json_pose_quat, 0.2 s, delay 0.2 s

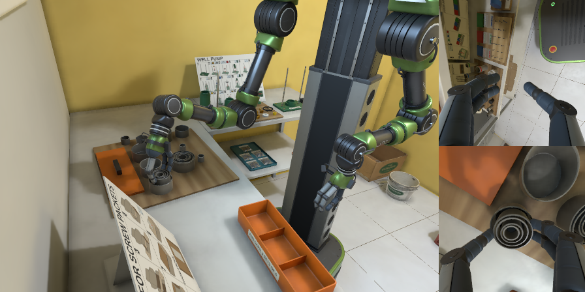R 604 -249 872, 0 0 -100, -92 -38 0, 57, tips 0 -36 145, 12 37 146, -12 38 147. L 218 183 779, 44 -12 -89, -86 22 -45, 40, tips 0 29 145, 12 -28 147, -12 -28 147. Base. Camera 1026 439 1450, -62 -60 -51, -71 70 4
{"right": {"position": [0.604, -0.249, 0.872], "rotation": [0.000, -0.832, 0.555, 0.000], "gripper": 0.057, "thumb": [0.000, -0.036, 0.145], "index": [0.012, 0.037, 0.146], "middle": [-0.012, 0.038, 0.147]}, "left": {"position": [0.218, 0.183, 0.779], "rotation": [0.143, -0.595, 0.769, -0.185], "gripper": 0.040, "thumb": [0.000, 0.029, 0.145], "index": [0.012, -0.028, 0.147], "middle": [-0.012, -0.028, 0.147]}, "base": [0.000, 0.000, 0.000]}

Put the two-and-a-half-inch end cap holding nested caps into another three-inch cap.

{"right": {"position": [0.603, -0.249, 0.868], "rotation": [0.001, -0.832, 0.555, -0.002], "gripper": 0.062, "thumb": [0.000, -0.040, 0.145], "index": [0.012, 0.040, 0.147], "middle": [-0.012, 0.041, 0.147]}, "left": {"rotation": [0.143, -0.595, 0.769, -0.186], "gripper": 0.039}}
